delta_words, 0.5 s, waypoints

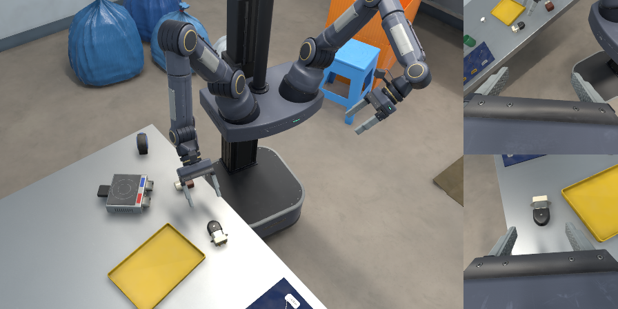R -67 1083 748, 34 63 -70, -91 2 -42, 85. L 405 873 902, -72 67 -20, 3 31 95, 110. Camera 1170, 2 76 65, 100 -2 0

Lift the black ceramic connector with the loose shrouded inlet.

R right 14 down 22 near 24 tipaway 2 ccw 1 tipleft 2 L right 0 tipaway 0
